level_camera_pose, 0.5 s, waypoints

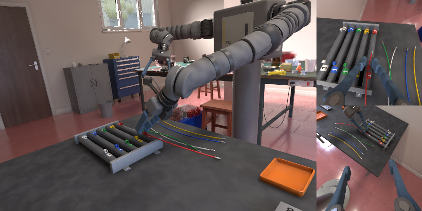R -22 148 1012, -25 73 -64, -96 -25 10, 124. L -83 281 678, -56 71 42, 71 15 69, 18. Camera 339, -3 28 96, 100 9 0
R495537503475573436404475510124 L479570419444571542571515569018

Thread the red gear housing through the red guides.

L478572421444571543571514569000
